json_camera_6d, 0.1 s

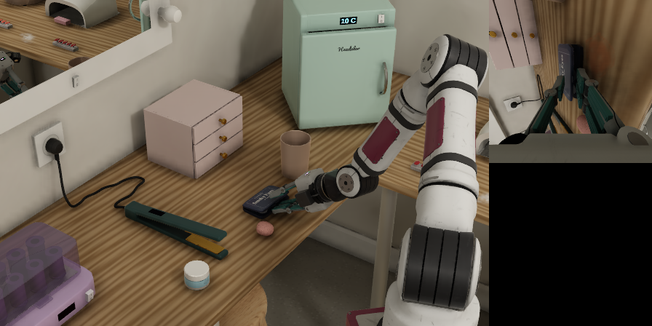R 82 86 1888, -63 21 75, 46 88 13, 21. Camera 1133, -1 -84 -54
{"arm": {"position": [0.082, 0.086, 1.888], "rotation": [0.632, -0.427, 0.647, 0.456, 0.880, 0.135], "gripper": 0.021}}

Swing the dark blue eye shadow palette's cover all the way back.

{"arm": {"position": [0.078, 0.082, 1.890], "rotation": [0.631, -0.428, 0.647, 0.458, 0.879, 0.134], "gripper": 0.021}}
